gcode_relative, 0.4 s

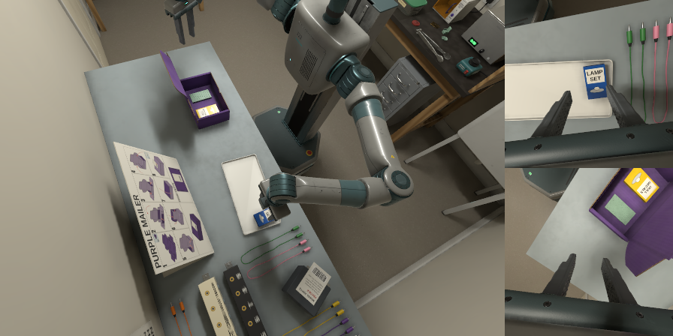R 514 -321 213, 0 0 -100, 92 40 0, 50. L 586 456 94, 0 -1 -100, 12 99 -1, 67. Base. Camera 815 545 960, -28 -27 -92, -85 52 11

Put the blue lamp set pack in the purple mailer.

T1 G91 G1 X0.2 Y0.0 Z-0.1
T2 G91 G1 X1.1 Y5.3 Z-0.7 A0.0 B0.0 C-0.3 S66.9
